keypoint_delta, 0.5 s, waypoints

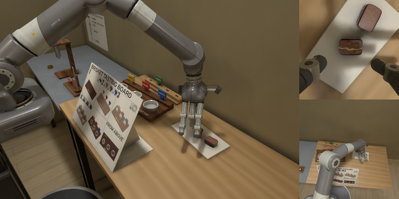R 192 558 708, 14 99 -9, -40 -3 -92, 71, tips 0 -48 176, 30 125 157, 0 46 178, -30 123 159. Base. Camera 651, -1 54 84, 100 1 0

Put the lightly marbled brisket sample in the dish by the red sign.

R513515487503500503500500495t500500500i500499501m500500500r500503498 B500500500
